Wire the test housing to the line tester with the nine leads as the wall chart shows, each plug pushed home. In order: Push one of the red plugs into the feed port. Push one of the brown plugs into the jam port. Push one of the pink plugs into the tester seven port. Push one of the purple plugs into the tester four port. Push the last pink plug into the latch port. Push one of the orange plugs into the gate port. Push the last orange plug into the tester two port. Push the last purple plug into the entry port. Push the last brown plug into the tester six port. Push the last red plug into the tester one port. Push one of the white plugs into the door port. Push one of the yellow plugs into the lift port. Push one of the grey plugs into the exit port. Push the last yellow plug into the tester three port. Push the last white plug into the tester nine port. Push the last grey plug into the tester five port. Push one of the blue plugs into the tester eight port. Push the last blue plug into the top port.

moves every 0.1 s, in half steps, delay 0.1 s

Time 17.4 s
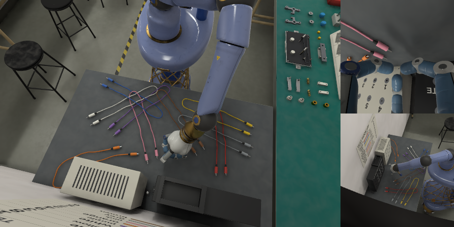C566 R501686289455585473532487406014t500485633i513507632m487507632e542580365

R556498496467534475500
R554498496470534472500
R555498494470536470500
R555498494472536468500
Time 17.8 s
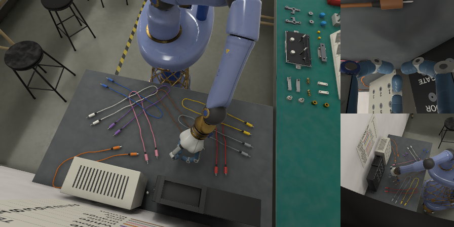C566 R515686287464585461497458409015t500485633i513508633m487508633e550580372

R556498496474536467500
R554498496477534465500
R554498496478534464500
R554498496480536463500
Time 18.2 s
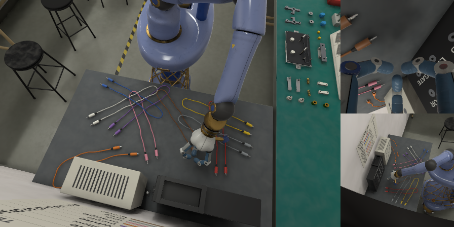C566 R526686286473585455466448422015t500485633i513508633m487508633e552580375

R556500496482536461500
R556500496485534459500
R555498494488534459500
R552498494491536460500
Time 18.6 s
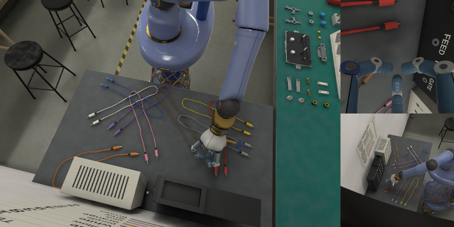C566 R539686284485585450432454442015t500485633i513508633m487508633e553578376

R548506495493532463500
R539520496495524469500
R528532497496516478500
R514540499499508488500
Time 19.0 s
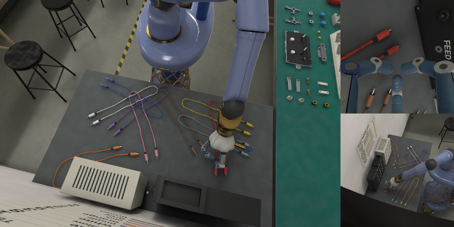C566 R549689283495585447412471461015t500485633i513508633m487508633e551578375

R503534500
R498518501
hold
hold
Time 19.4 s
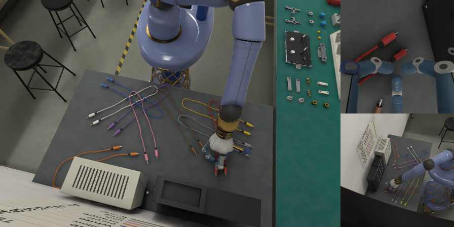C566 R550694283496585447411473463015t500485633i513508633m487508633e550581371

hold
R502500499
R502504496
R504508495
R502510493497498500500
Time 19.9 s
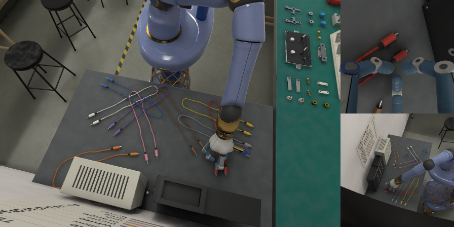C566 R550695283497585447411474463015t500485633i513508633m487508633e550582371

R502508493
R502508493
R504508495
R502508496497498500500
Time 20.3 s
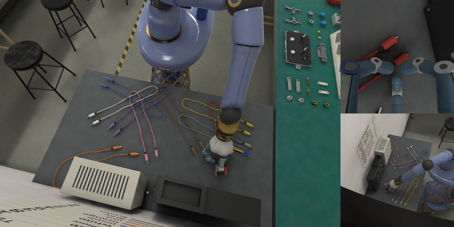C566 R551697281497584446411473463015t500485633i513508633m487508633e550584369

R501510494
R501510494
R503510498
R502510499
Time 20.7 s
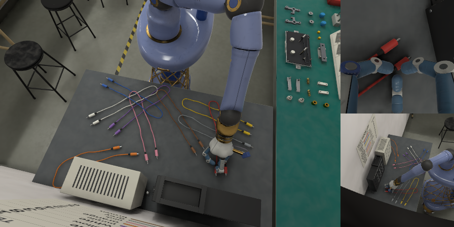C566 R551699280498584445412473462015t500485633i513508633m487508633e550585368

R500510500
R500510500
R500500500
hold
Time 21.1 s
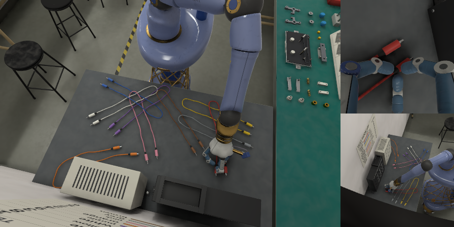C566 R552700280498584445411473462014t500485632i513508633m487508632e550586367

hold
hold
Rt500499500
hold
Rt500505500i496498500m504497500
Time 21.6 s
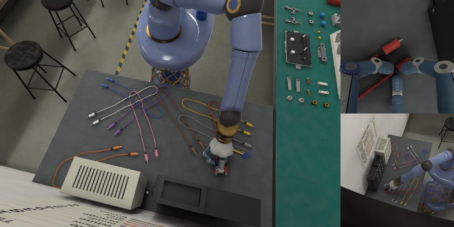C566 R551700280498584445411473462015t500485632i513508633m487508632e550586367

R499504498
Ri496497500m504497500
R498504501t500505500i501500500m504497500
R498506501t500499500m504498500
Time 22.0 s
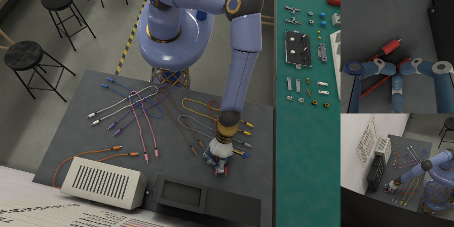C566 R551700280498584445411473462007t500489633i511507633m491505633e549586367

Rt500501499i498499499m502499499
R500502500t500503497i494497497m504497496
R500496500i493496497m504497496
R500488500503500500500t500504498m505497496
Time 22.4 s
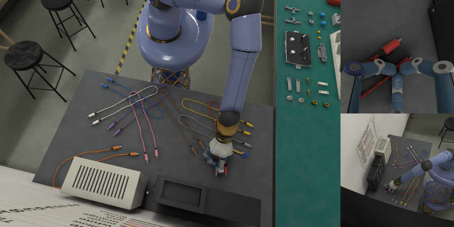C566 R551700280498584445411473462007t500490633i512507632m492505633e550586367

R500480500504500499500t500505497i495497498m506496495
R500482500m505496496
Rt500503498i499500500
R500498500501500502500t500504498i498499500
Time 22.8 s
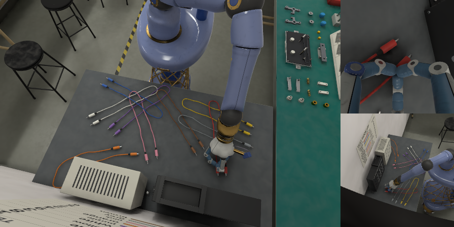C566 R551697280498585447411474462002t500490632i506503630m492506633e550584368

hold
hold
hold
hold
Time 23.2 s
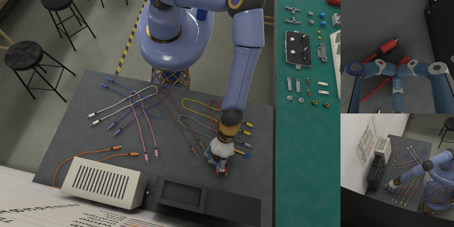C566 R551697280497585447412473462002t500491633i506503630m492506633e550585369

R500484500t500507496i495497497m509493493
R497468500t500510493i492495493m513491489
R490460500497508500500i491495493
R482458499497516500500t500511493m514490488
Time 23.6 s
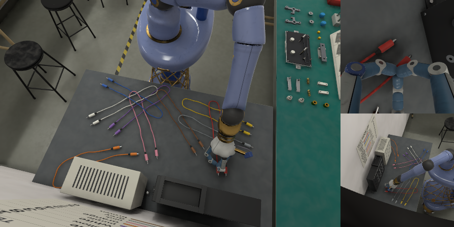C566 R551694280497585447412473462001t500491633i506503630m492506633e550583370

R469468495496526501500t500511492i490494492m515490487
R463480490494532502500
R465496476494526502500t500512491i488493491m516489486
R473506463494516502500i488493490m517488485
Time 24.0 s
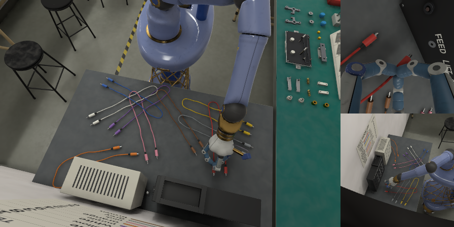C566 R545687279488583446406473478001t500491633i505503630m493506634e556584376

R479514461t500513491
R486512468t500511492i490494492m514490487
R494508482500500500500
hold
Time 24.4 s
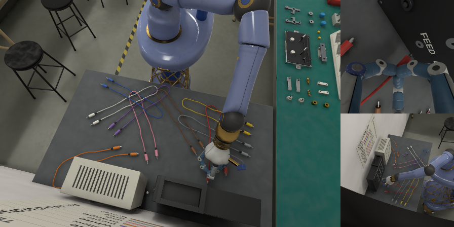C566 R540689271484582445405471485000t500491633i505503630m493506634e557591372

hold
hold
hold
R497498485496500501500
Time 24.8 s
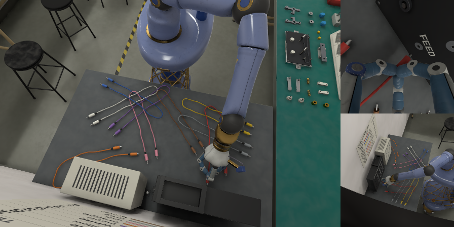C566 R540689271484582445405471486000t500491633i505503630m493506634e557592372

R496496474494498502500
R495498476
R498500487
R499500491
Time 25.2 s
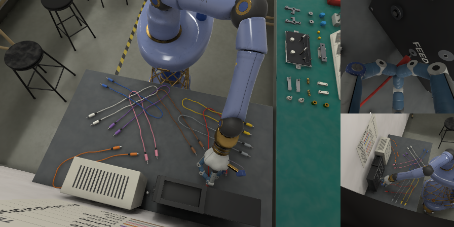C566 R539689266483580443406470485000t500491633i505503630m493506634e556594370

R499498491
R499498491
R498500494
Rt500513490i488493490m516489485
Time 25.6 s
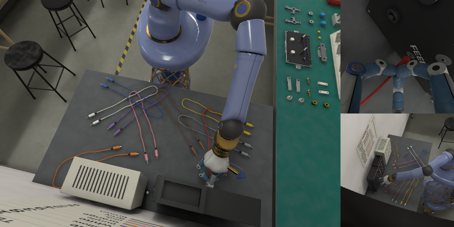C566 R539689265483580443406470485000t500491633i505503630m493506634e556595369

Rt500514489i487492488m518488483
Rt500515488i485491487m519487481
hold
R499500496497500500500
R499498496490498503500
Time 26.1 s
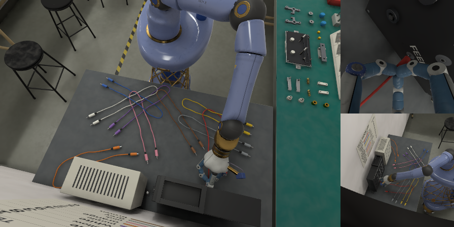C566 R539689265483580443406470486000t500491633i505503630m493506634e556595369

R498498497479496505500
R498498497473496507500
R496498495475496506500
R497498492484498505500
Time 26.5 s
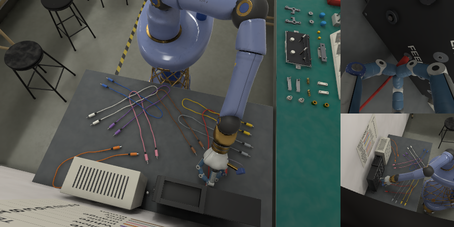C566 R539689264482570431407465488000t500491633i505503631m492506634e558595371

R496498488
R497498485
R494498482
hold
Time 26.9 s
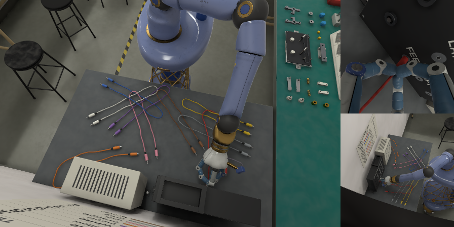C566 R539689263482567428408463489000t500491633i505503631m492506634e558596371

hold
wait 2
R498496494t500513489i488493488m517489483
R498496497t500503495i498499495m507495491
R499498498t500491499i510506501m494502497
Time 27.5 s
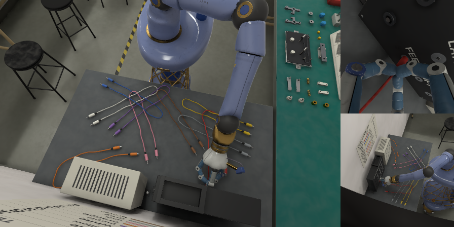C566 R539689263482567428408463489000t500491633i505503631m492506634e558596371

R500498500t500487501i514508502m489505499
R502496506t500486502m488506500
R501492509t500493500
R503488510t500498499i503502501m497502501
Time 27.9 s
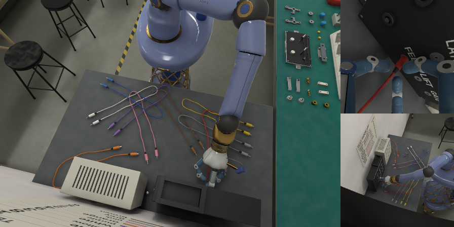C566 R539688263482567428408463489026t500478634i517510632m482510632e558596371

R503484515
R504474526t500501500
R505466538502498499500t500505500i498499500m502499500
R498470548504488499500t500506500i496498500m504497500
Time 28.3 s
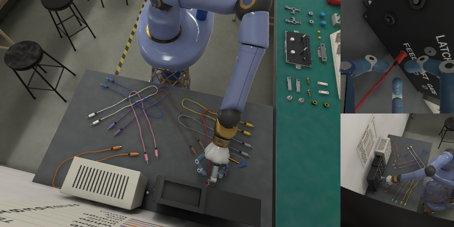C566 R540684268482567428408463489028t500478633i519511632m481511633e559591375

R488480555508478501500m504497500
R479490560512468499500t500503500i496498500m504498500
R475498560516458498500t500501499i497498498m503499498
R468504561519448499500t500505497i492495495m508496495
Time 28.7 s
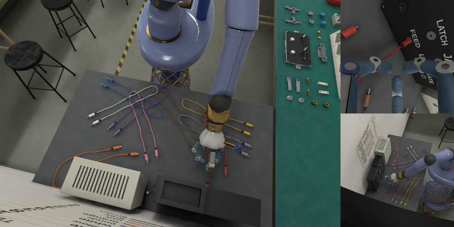C566 R537681280495571430411464470018t500483632i515509632m485508633e544572372

R462510560520444500500t500500499i499499499m502499499
R460514561520440500500t500504498i495497497m506496497
R459520559521440502500t500499502i503502503m497501503
R464528549517448503500t500501500i498499500m501499500
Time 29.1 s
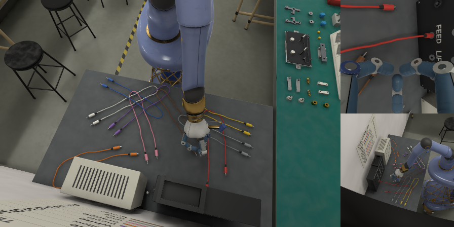C566 R529684295521581446436470430008t500487630i510506630m490505630e504561364

R472538536512462503500t500498502i503502503m496502503
R484546522508478501500
R493544510504490499500
R498528504
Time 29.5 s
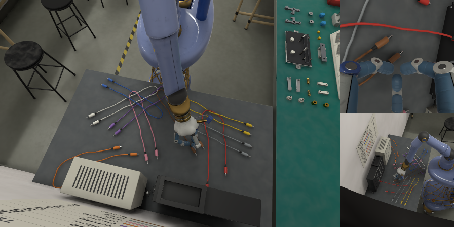C566 R525693301529585455451473417014t500485632i512507632m487507632e491566359

hold
hold
R500500500
hold
R502504499500502500500
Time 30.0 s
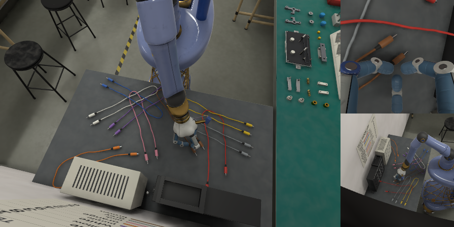C566 R525695301529585455451473417014t500485632i513508632m487507633e491567358

R503508498500506500500
R503512498499506498500
R503510498497506500500
R502510499
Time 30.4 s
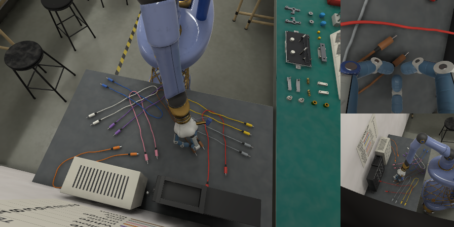C566 R525696300528584454448474419014t500485632i513508632m486507633e493568357

R503510500500504500500
R502510499
R500510500500502500500
R500510500
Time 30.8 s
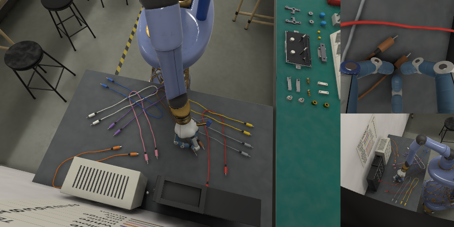C566 R526699300527584453446473420014t500485632i513508632m486507633e496570355

R501510502
R500510500
R500510500
R500500500
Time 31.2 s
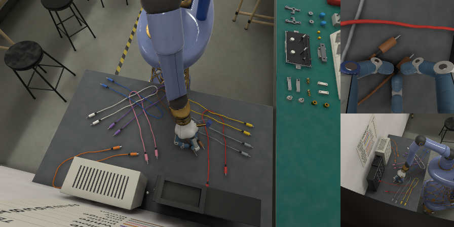C566 R526701300527584453446473421014t500485632i513508632m487507632e496572354

R500498500
hold
hold
hold
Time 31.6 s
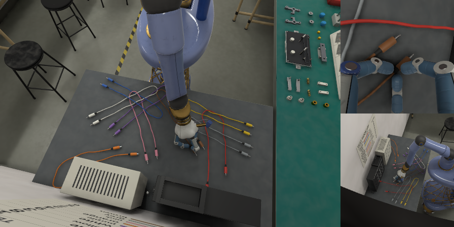C566 R526700300527584453446473421014t500485632i513508632m487507632e497572354

hold
R500502500t500502500i499499500m501500500
R500504500t500505500i496497500m504498500
R500504500
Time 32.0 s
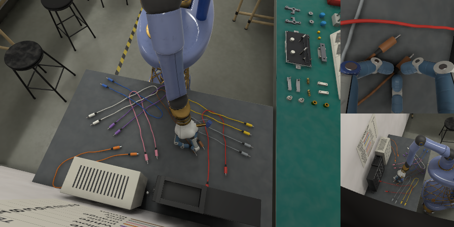C566 R526701300527584453446473421014t500485632i513508632m487507632e497572354

R500504500t500505500i500500501m504497500
Rt500504500i501501500m504497500
Rt500499500m502499500
R500500500t500502499i496498499m503498498
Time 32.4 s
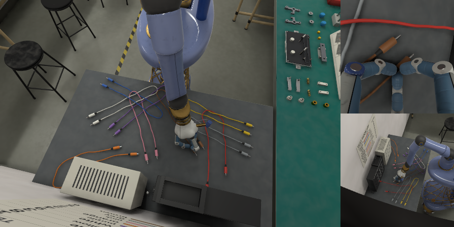C566 R526701300527584453446473421007t500490633i512507632m491506633e496572354

R500492500t500503497i493496497m504497496
R500484500501500502500
R500480500t500504497m505496495
R502486499503500500500t500503498m504496497
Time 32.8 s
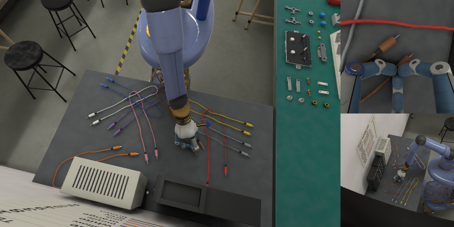C566 R526699300527584453446473420003t500491632i507504630m492506633e496570355

Rt500504498m505496496
hold
Rt500503499i500500501m503497498
R501498502t500503498i499499500m504496497
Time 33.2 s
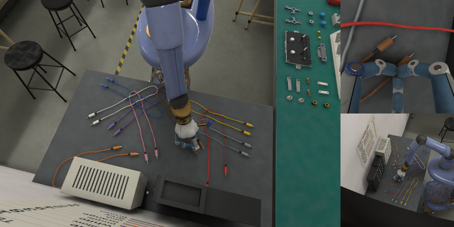C566 R526698300526585454446474420002t500491632i506504630m492506633e496569356

R500484500t500506496i496497497m508494494
R500466500t500508494i493496494m511492491
R500452497498506501500t500509494i492496494
R501448492498512501500i492495494m512491490
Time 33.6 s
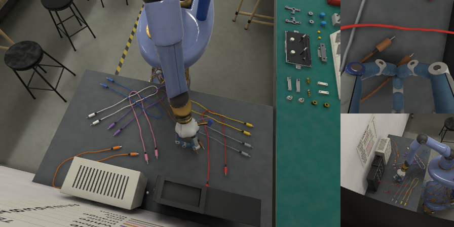C566 R526694300526585454446474420001t500491632i506503630m492506633e495566358

R504452482500526500500t500510493
R503458473499538498500i491495493m513490489
R506462468497546500500t500511492i490494492m514490488
R507464465496552501500m515490487
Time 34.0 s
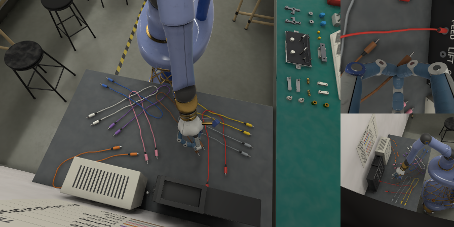C566 R526684297518584449432473431001t500491633i506503630m493506633e503559365

R507464462497554502500t500512491i489493491m515489486
R508464460497554502500i488493490m516489485
R509466459494552502500t500513490
R505472456494546502500i487492489m517488484
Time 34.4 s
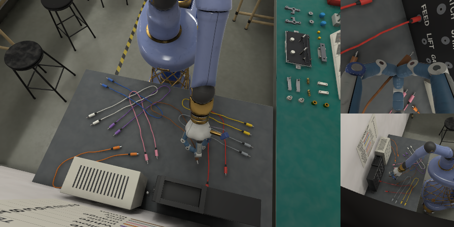C566 R527676289498584445411473462000t500492633i506503630m493506633e527559373

R500486453495532504500
R494500448497518502500t500514489i486492488m518487483
R490510453498508501500
R488512464498504501500t500513490i487493489m516488484
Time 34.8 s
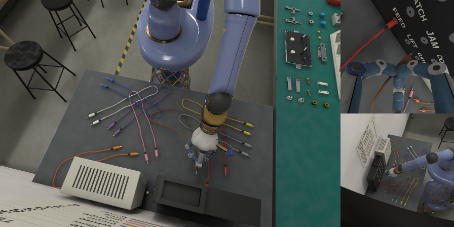C566 R527673279484582445405472485000t500492633i506503630m493506633e543569375

R493506480t500514489i486492488m517488483
Rt500511493i490494493m513490488
R498500501
Rt500511492i490494492
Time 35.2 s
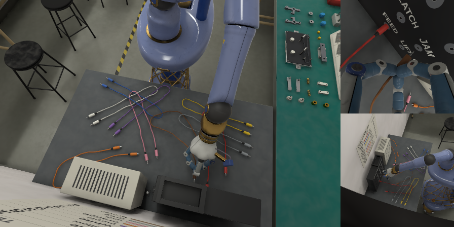C566 R526674274483582445405472487000t500492633i506503630m493506634e544573372

Rm514490487
hold
R499500498
R496500491500502500500
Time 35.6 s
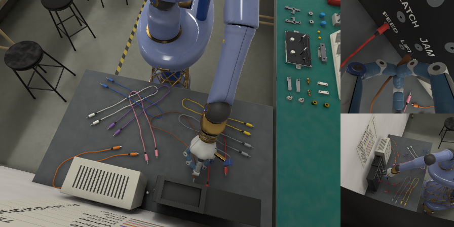C566 R525674274483582445405472487000t500492633i506503631m493506634e544573372

R493500483500504500500
R494500485500504500500
R497500490
R499500491
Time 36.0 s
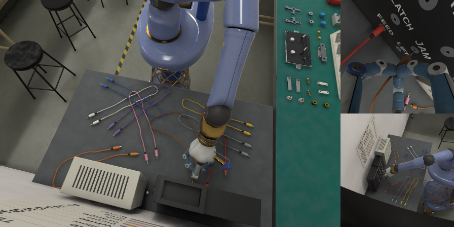C566 R524675271482582446405471489000t500492633i506503631m493506634e544575370

R496500491
R497500492
R498498494
R499498496t500512491i489493491m515489486
